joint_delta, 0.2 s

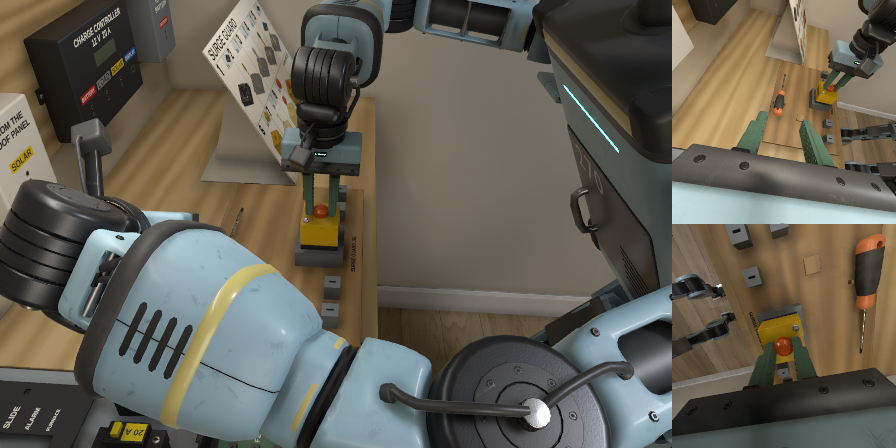R joints 124 25 -97 101 -87 85 -11, 487 -77 109, 1 0 -100, 100 -6 1, 24. L joints 111 30 -68 58 124 -81 113, 645 132 223, -4 -80 -60, -100 4 1, 46. Torso joints 387. Base. Camera 467 562 578, -1 -79 -62, -100 -1 2

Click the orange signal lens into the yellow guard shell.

R486498491496489489498476 L502496500492500497497500 B500500500
